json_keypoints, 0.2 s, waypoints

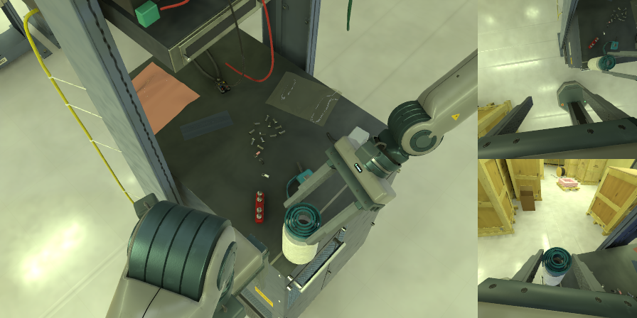R 576 -36 1213, 26 72 -65, 94 -34 0, 71. L 519 204 1401, 0 0 -100, 0 -100 0, 128. Camera 386 239 2001, 40 -31 -86, -71 -70 -7
{"right": {"points": [544.7, -122.4, 1290.5, 533.0, -21.0, 1212.9, 618.2, -51.7, 1212.7]}, "left": {"points": [518.7, 204.0, 1520.5, 518.5, 130.0, 1400.6, 518.7, 278.0, 1400.5]}}

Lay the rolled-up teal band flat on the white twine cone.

{"right": {"points": [544.8, -122.3, 1285.1, 537.7, -22.2, 1208.0, 613.6, -49.6, 1207.5]}, "left": {"points": [519.3, 204.0, 1520.3, 519.1, 130.0, 1400.3, 519.3, 278.0, 1400.2]}}
